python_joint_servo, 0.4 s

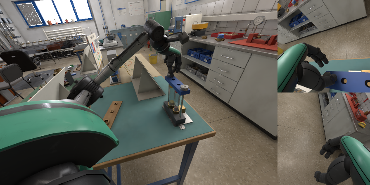R joints 98 61 -48 91 91 -96 1, 520 -304 338, -1 0 -100, 86 50 -1, 41, tips 15 19 124, 24 75 125, 6 74 125, -10 40 66, -21 39 59. L joints 66 64 -30 107 64 -88 29, 547 331 222, 4 -1 -100, -100 -2 -4, 31, tips 28 -24 124, 24 -70 125, 7 -69 125, -10 -40 66, -21 -39 59. Torso joints 220. Base. Head 49 29. Camera 127 65 448, 49 66 -57, 75 -66 -12
right.servo_j([1.714, 1.062, -0.830, 1.594, 1.583, -1.667, 0.010])
right.gripper.move(0.041)
right.move_thumb(0.015, 0.019, 0.124)
right.move_index(0.024, 0.075, 0.125)
right.move_middle(0.006, 0.074, 0.125)
right.move_ring(-0.010, 0.040, 0.066)
right.move_little(-0.021, 0.039, 0.059)
left.servo_j([1.147, 1.125, -0.526, 1.861, 1.113, -1.531, 0.505])
left.gripper.move(0.031)
left.move_thumb(0.028, -0.024, 0.124)
left.move_index(0.024, -0.070, 0.125)
left.move_middle(0.007, -0.069, 0.125)
left.move_ring(-0.010, -0.040, 0.066)
left.move_little(-0.021, -0.039, 0.059)
torso.move(0.220)
base.move(0.000, 0.000, 0.000)
head.move(0.856, 0.508)

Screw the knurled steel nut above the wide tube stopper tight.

right.servo_j([1.713, 1.063, -0.830, 1.592, 1.583, -1.666, 0.008])
right.move_index(0.024, 0.076, 0.126)
right.move_ring(-0.010, 0.040, 0.065)
right.move_little(-0.021, 0.038, 0.059)
left.servo_j([1.075, 1.232, -0.467, 1.891, 1.181, -1.486, 0.473])
left.move_thumb(0.012, -0.024, 0.124)
left.move_index(0.025, -0.069, 0.125)
left.move_ring(-0.010, -0.040, 0.065)
base.move(0.000, 0.000, 0.003)
